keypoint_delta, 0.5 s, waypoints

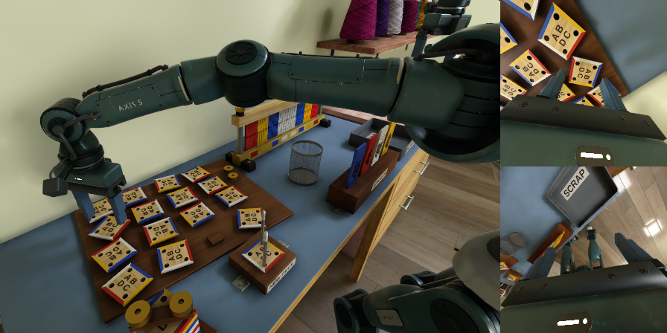R 517 137 782, 0 100 0, 96 0 29, 110. L -296 377 402, 0 100 -1, -98 0 22, 65. Base. Camera 439, 1 53 84, 100 -2 0

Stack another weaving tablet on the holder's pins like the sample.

R500500500 L499532503498500502498501501 B500500500
